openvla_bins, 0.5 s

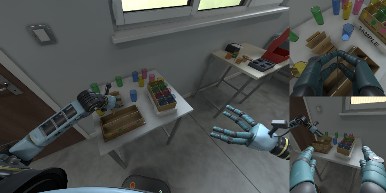R 297 93 402, -69 -37 62, 71 -52 48, 112, tips 19 -66 131, 19 66 131, -19 66 131, -19 -66 131. L -170 30 619, 17 6 98, 96 20 -18, 0, tips 19 6 131, 19 -7 131, -19 -8 131, -19 8 131. Base. Camera 628, 0 -66 -75

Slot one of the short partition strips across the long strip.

128 128 128 128 128 128 255 128 128 128 128 128 128 128 128 128 128 128 128 140 146 110 128 81 74 0 128 128 128 128 128 128 128 128 128 128 128 128 128 128 128
